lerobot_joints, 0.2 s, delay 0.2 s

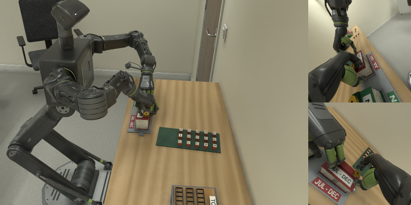R joints 113 50 -111 138 56 -71 87, 403 -135 93, 6 1 -100, 98 16 6, 33, tips 15 22 124, 23 69 125, 6 70 124, -10 41 62, -22 40 55. L joints 85 41 -90 116 104 -38 -23, 374 -22 76, 0 -28 -96, -1 96 -28, 33, tips 15 -23 124, 24 -71 125, 6 -71 125, -10 -40 66, -21 -39 59. Torso joints 357. Base. Camera 469 -1238 880, -2 84 -55, 100 5 3
{"right_j1.pos": 112.8, "right_j2.pos": 50.4, "right_j3.pos": -110.9, "right_j4.pos": 138.1, "right_j5.pos": 56.0, "right_j6.pos": -70.6, "right_j7.pos": 86.7, "right_grip.pos": 34, "right_thumb_x.pos": 14.6, "right_thumb_y.pos": 22.1, "right_thumb_z.pos": 123.8, "right_index_x.pos": 23.2, "right_index_y.pos": 69.5, "right_index_z.pos": 125.5, "right_middle_x.pos": 6.3, "right_middle_y.pos": 70.1, "right_middle_z.pos": 124.5, "right_ring_x.pos": -9.9, "right_ring_y.pos": 40.9, "right_ring_z.pos": 61.6, "right_little_x.pos": -21.7, "right_little_y.pos": 39.7, "right_little_z.pos": 55.2, "left_j1.pos": 84.7, "left_j2.pos": 40.7, "left_j3.pos": -89.6, "left_j4.pos": 115.8, "left_j5.pos": 103.6, "left_j6.pos": -38.2, "left_j7.pos": -23.5, "left_grip.pos": 35, "left_thumb_x.pos": 15.4, "left_thumb_y.pos": -22.8, "left_thumb_z.pos": 124.5, "left_index_x.pos": 24.0, "left_index_y.pos": -71.2, "left_index_z.pos": 125.2, "left_middle_x.pos": 6.5, "left_middle_y.pos": -70.7, "left_middle_z.pos": 125.3, "left_ring_x.pos": -10.2, "left_ring_y.pos": -40.3, "left_ring_z.pos": 65.7, "left_little_x.pos": -21.2, "left_little_y.pos": -39.3, "left_little_z.pos": 59.5, "t1.pos": 357.0, "forward.pos": 0.0, "left.pos": 0.0, "turn_left.pos": 0.0}

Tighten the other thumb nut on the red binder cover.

{"right_j1.pos": 116.3, "right_j2.pos": 60.3, "right_j3.pos": -117.0, "right_j4.pos": 130.2, "right_j5.pos": 77.5, "right_j6.pos": -41.5, "right_j7.pos": 31.8, "right_grip.pos": 34, "right_thumb_x.pos": 15.1, "right_thumb_y.pos": 22.5, "right_thumb_z.pos": 123.8, "right_index_x.pos": 23.2, "right_index_y.pos": 69.9, "right_index_z.pos": 125.4, "right_middle_x.pos": 6.2, "right_middle_y.pos": 70.6, "right_middle_z.pos": 124.5, "right_ring_x.pos": -9.9, "right_ring_y.pos": 41.0, "right_ring_z.pos": 64.6, "right_little_x.pos": -21.8, "right_little_y.pos": 39.9, "right_little_z.pos": 58.0, "left_j1.pos": 84.6, "left_j2.pos": 40.2, "left_j3.pos": -90.4, "left_j4.pos": 115.4, "left_j5.pos": 103.2, "left_j6.pos": -38.9, "left_j7.pos": -23.1, "left_grip.pos": 34, "left_thumb_x.pos": 15.6, "left_thumb_y.pos": -23.1, "left_thumb_z.pos": 124.9, "left_index_x.pos": 24.3, "left_index_y.pos": -70.6, "left_index_z.pos": 125.4, "left_middle_x.pos": 5.5, "left_middle_y.pos": -68.9, "left_middle_z.pos": 126.3, "left_ring_x.pos": -10.3, "left_ring_y.pos": -40.3, "left_ring_z.pos": 65.8, "left_little_x.pos": -21.0, "left_little_y.pos": -39.4, "left_little_z.pos": 59.1, "t1.pos": 356.9, "forward.pos": 0.0, "left.pos": 0.1, "turn_left.pos": 0.0}
